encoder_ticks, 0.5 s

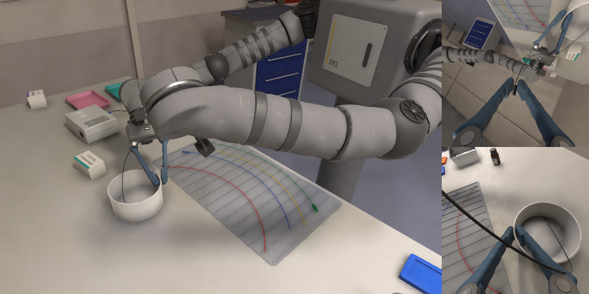R joints 61 18 -51 56 -112 88 -91, 679 -28 54, 4 73 -68, 100 -5 0, 2. L joints 81 20 -61 48 -82 108 88, 637 15 301, -26 -89 -37, 95 -16 -28, 8. Camera 819 574 567, -39 -73 -56, -88 47 1
2743,2258,1466,2686,769,3045,1016,2,2975,2274,1360,2598,1118,3277,3054,8

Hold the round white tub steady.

2743,2258,1466,2686,769,3045,1017,0,3084,2197,1247,2558,977,3203,3193,0
